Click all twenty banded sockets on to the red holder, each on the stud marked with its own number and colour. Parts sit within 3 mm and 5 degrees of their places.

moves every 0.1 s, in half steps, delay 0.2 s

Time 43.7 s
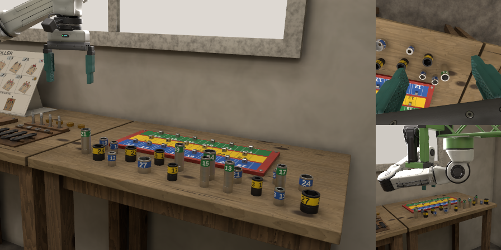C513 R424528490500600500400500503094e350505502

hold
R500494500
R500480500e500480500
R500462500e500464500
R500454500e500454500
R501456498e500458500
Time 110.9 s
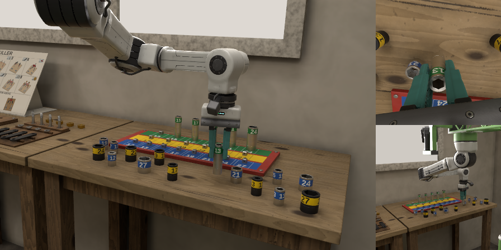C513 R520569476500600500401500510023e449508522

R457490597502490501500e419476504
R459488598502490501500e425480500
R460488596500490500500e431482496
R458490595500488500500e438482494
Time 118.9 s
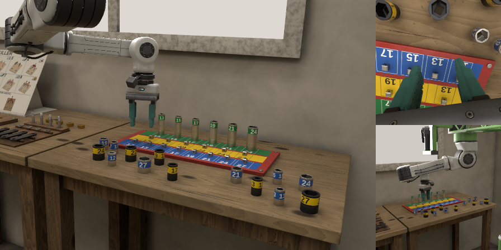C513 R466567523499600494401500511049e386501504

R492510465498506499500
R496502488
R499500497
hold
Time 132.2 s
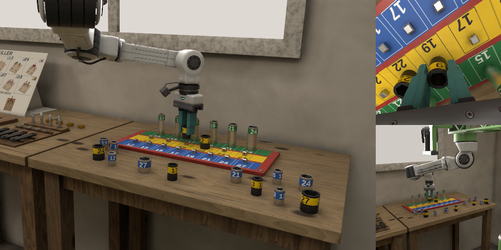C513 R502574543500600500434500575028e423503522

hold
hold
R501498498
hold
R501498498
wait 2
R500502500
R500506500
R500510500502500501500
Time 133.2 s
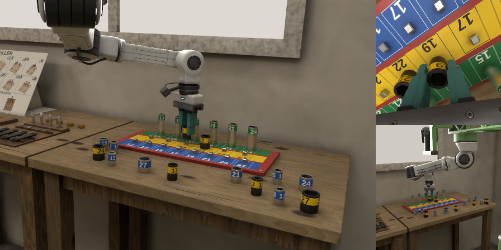C513 R502574543500600500434500575028e423503522

R500512500
R501514498
R500514500
R501514498
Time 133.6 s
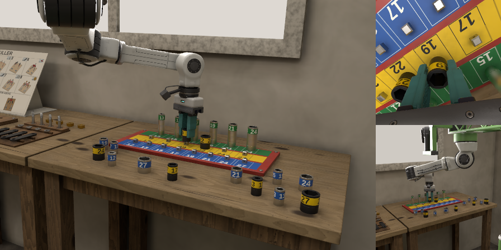C513 R502577543500600501434499575028e424505522

R501514498
R501512498
R501514498
R501516498
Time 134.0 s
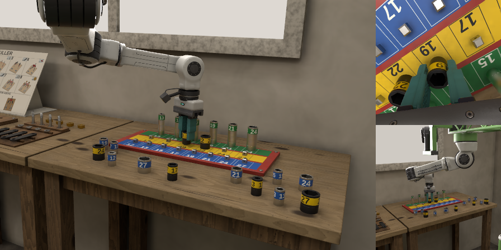C513 R502579543499600501434499575028e424506521

R501518498
R501520498
R501520498
R501520498
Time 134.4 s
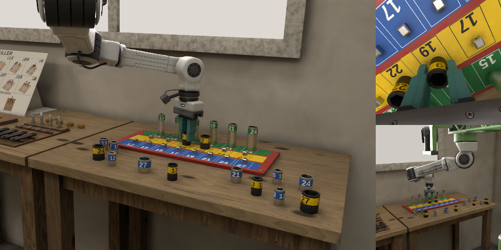C513 R502580543499600501434499575028e424506521

R501524498
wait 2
R501510498
R501496498
R501494498
hold
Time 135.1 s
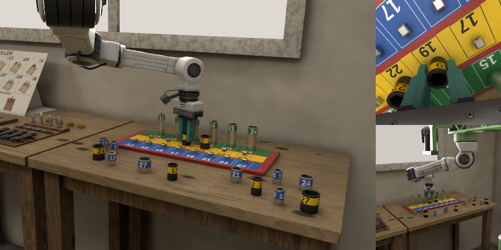C513 R502580543500600500434500575028e424507521

hold
R500498500
hold
hold
hold
R500498500500500500510
R500498500500500500507
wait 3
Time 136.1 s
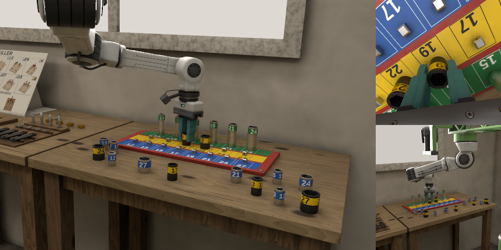C513 R502580543499600500434499575028e424507521

hold
hold
hold
R501466498497496501500
R500430494497494501507
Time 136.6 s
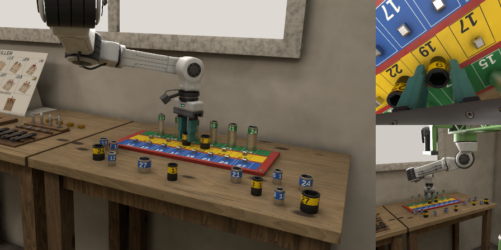C513 R502579543499600500433499575035e424507521

R498422471497490501500
R496438447497486503500e485468505
R496466424494484504500
R494492408494484504500
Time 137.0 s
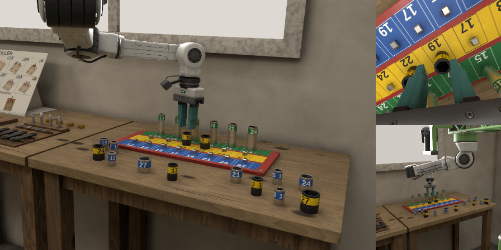C513 R502564536498600498427500569042e422500522

R493508399494484504500
R493512399494484504500
R494512402494484504500e500522494
R494510402495486502500e504520495
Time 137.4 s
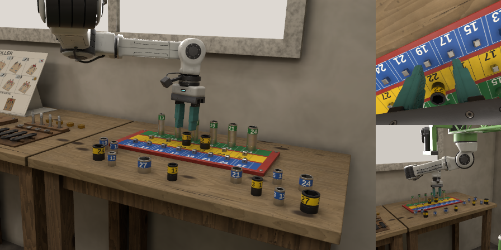C513 R501565517496600494420500561042e420504521

R495510400495486502500e508524495
R495512400494484504500
R494510406494484504500
R494508412495486502500
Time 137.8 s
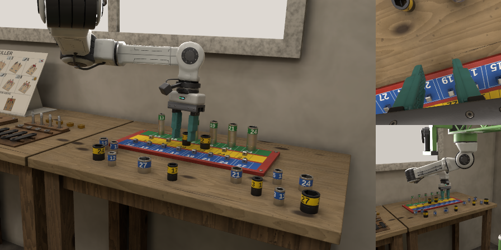C513 R499568493494599490413500550042e422509520

R496508424495488502500
R497508439497492503500
R498504465
R499500487498498499500
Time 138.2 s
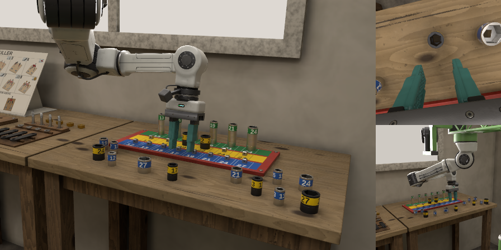C513 R498570480494599487410500543042e425516518

hold
R499498502500500500500
R498500499e501492503
R485506484508500496500
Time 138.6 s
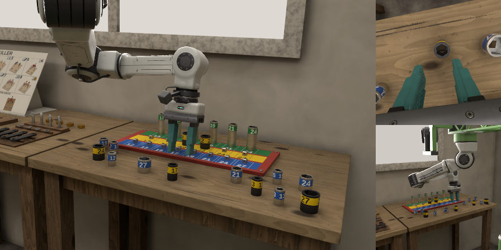C513 R498570478494599486409500542042e425517518

R471516470515500493500
R475536476518500492500
R489552489515500493500
R496552499510500495500
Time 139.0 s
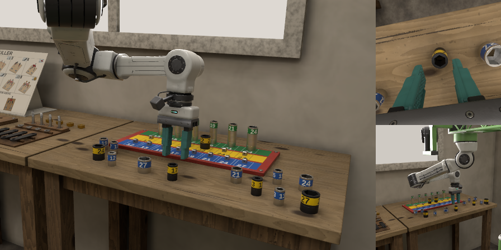C513 R494576474499600497409500542042e423518517

R498540499
R500522500
hold
hold
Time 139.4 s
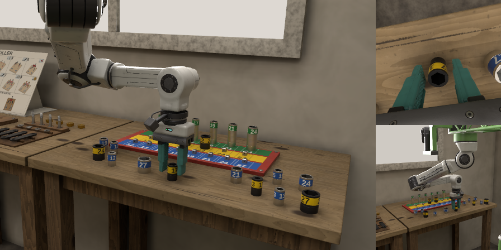C513 R493583474500600500409500542042e421521514

R500500500500500500460
R500500500500500500460
R500500500500500500460
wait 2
R500498500500500500463
hold
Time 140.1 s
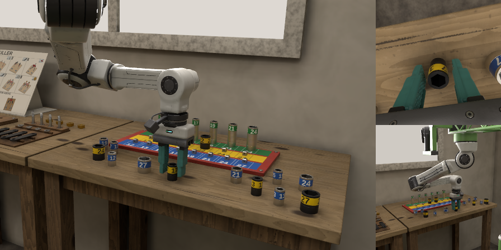C513 R493583474500600500409500542032e421521514

hold
hold
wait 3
R499476504e503484510
R499454515
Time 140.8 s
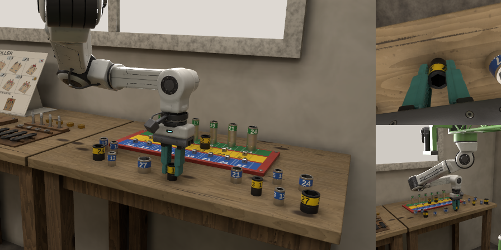C513 R493583474500600500409500542025e421521514

R497458544500498500500
R494474574500496500500
R491486593500496500500
R492490597500496500500
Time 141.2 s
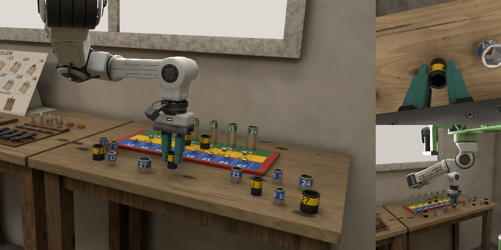C513 R493575483500600500409500541025e417515516

R491494599e468468499
R492494602500498500500e472468500
R493494600500496500500e478474501
R491494599e485480501
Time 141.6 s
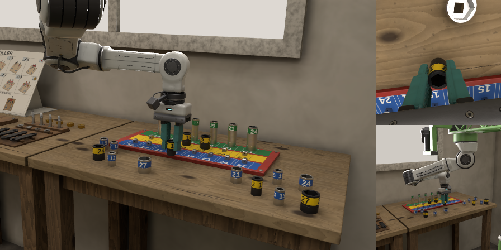C513 R491574507500600499408500539025e409508516

R492494597503496499500e491486501
R491494599e497484503
R491494599502496501500e504486506
R492494597e510486508
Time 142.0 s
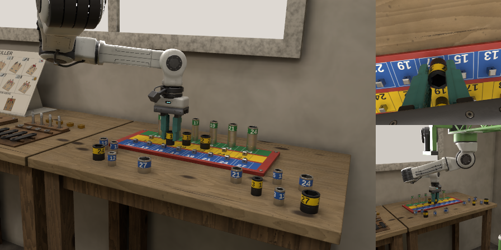C513 R489573528500600500407500537025e407504517

R492494589500498500500e512488509
R494496579501496498500e514492507
R495506560e513500505
R497514542
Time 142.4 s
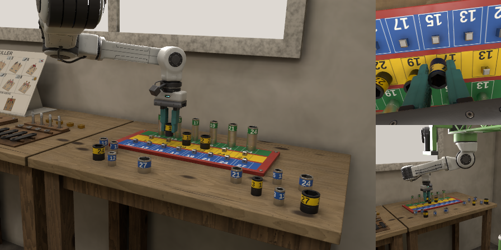C513 R487572546500600500406500534025e410502518

R499510521
R500502506
hold
hold
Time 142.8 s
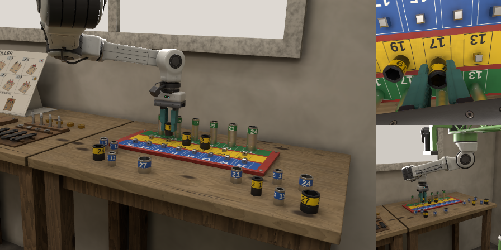C513 R487574551500600500406500534025e411503519

R501504498
R501508498
R501512498499500502500
R500512500
R500514500
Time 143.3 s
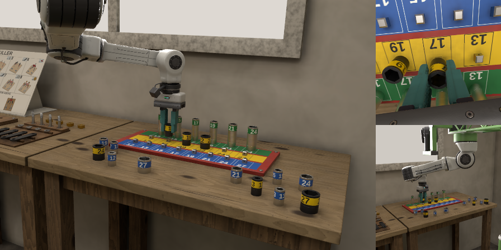C513 R487576550500600500406500534025e412504518

R500514500
R500514500
R501516498
R501516498
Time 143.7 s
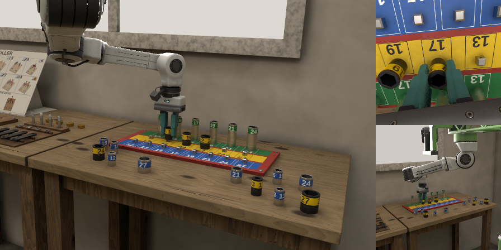C513 R487578550499600500406499534025e412505518

R501516498
R501518498
R501520498
R501524498
R501526498
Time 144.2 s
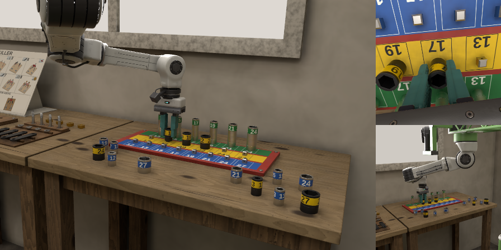C513 R487579550499600500406499534025e413506518

R501528498
R501530498
R501528498
R500500500
hold
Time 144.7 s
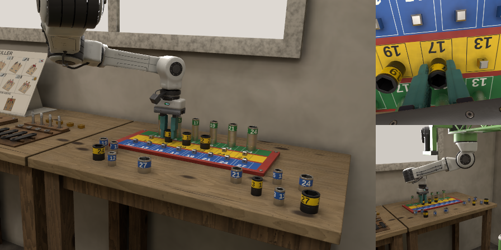C513 R487580550499600500406499534025e413506518

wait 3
R502498501
R500496500
hold
hold
R500496500500500500510
R500496500500500500507
hold
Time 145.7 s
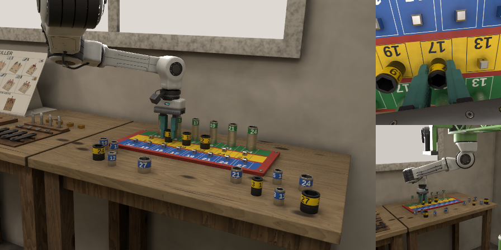C513 R487580550499600500406500534025e413507518

hold
hold
hold
hold
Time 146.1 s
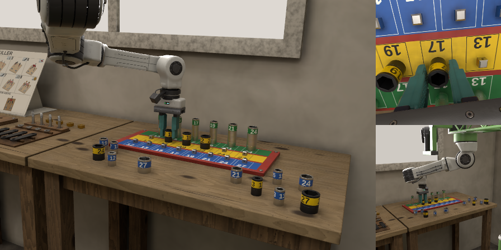C513 R487579551499600500406500534032e413506518

hold
R499464497500502500500
R494432493499504502519
R470432476497506501500
R445456454496508500500e437472481
R426480440496508500500
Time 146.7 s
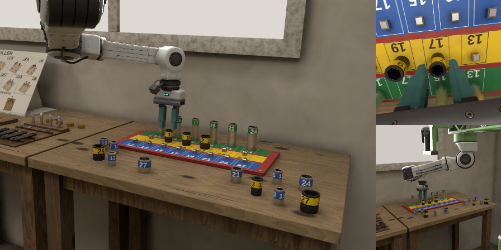C513 R483568547499600499407499537038e409502518

R421498432497508501500
R419508431497508503500
R419508431495508502500e423496448
R421510432495506502500
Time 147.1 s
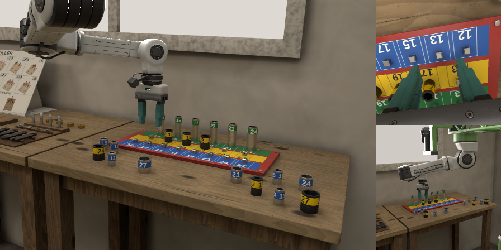C513 R466568533498600497410499543051e391500509

R420508434496506500500
R424508435496508500500
R429508439497508501500
R439506447497506501500e449486443
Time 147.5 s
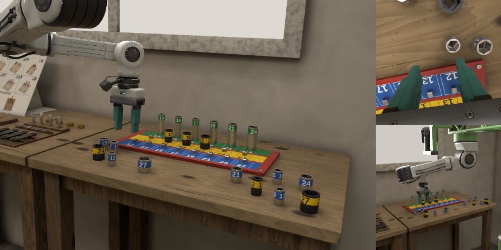C513 R451569521497600495412500547051e376500495

R450504458497504501500
R470502476
R490500492497502501500
hold
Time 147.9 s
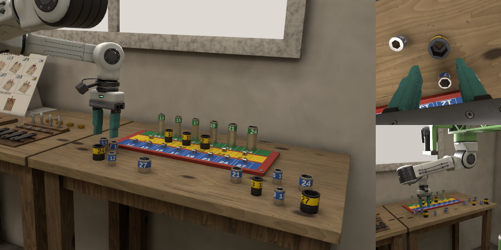C513 R440570512496600494413500550051e367498485

hold
hold
hold
R492516488505500498500
R482534478510500495500
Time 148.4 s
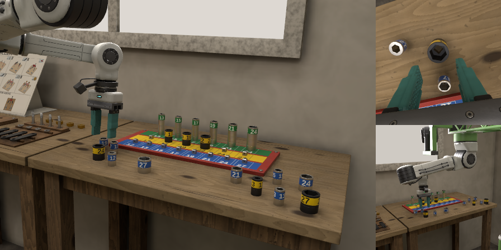C513 R440570512496600493414500550051e367497485

R486542480510500495500
R493544491508500495500
R497540497
R498530499
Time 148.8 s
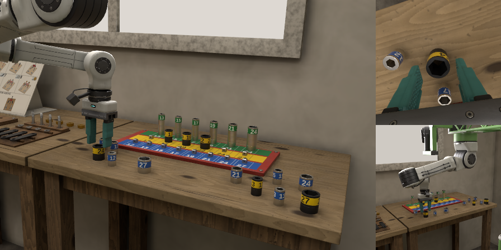C513 R437580508500600500414500550051e363502477

R501518498
hold
hold
R500498500500500500460
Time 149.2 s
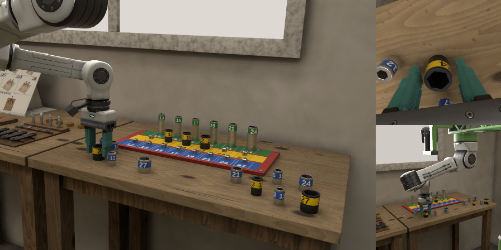C513 R437583508500600500414500550051e363505476

R500498500500500500460
R500498500500500500460
hold
R500500500500500500460
R500500500500500500463
hold
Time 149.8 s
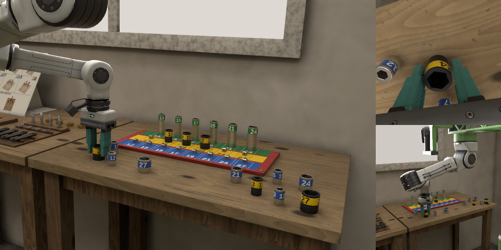C513 R437583508500600500414500550035e363505476

hold
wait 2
R504474501500502500500
R512448502500506500500
R540444508500510500500
